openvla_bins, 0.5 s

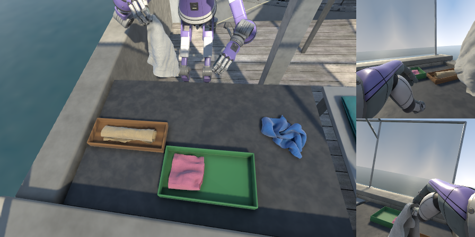R -114 -396 747, 50 81 31, -19 44 -88, 0, tips 16 44 122, 21 57 125, 5 55 125, -13 51 121. L 182 -252 918, -53 61 59, 18 -60 78, 50, tips 15 -14 124, 21 -79 125, 4 -79 125, -13 -80 122. Base. Camera 1647, -11 -52 -85

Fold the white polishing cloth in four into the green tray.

128 128 128 128 128 128 0 128 128 128 128 128 128 128 128 128 128 128 128 128 128 128 128 128 128 133 128 128 128 128 128 128 128 128 128 128 128 128 128 128 128
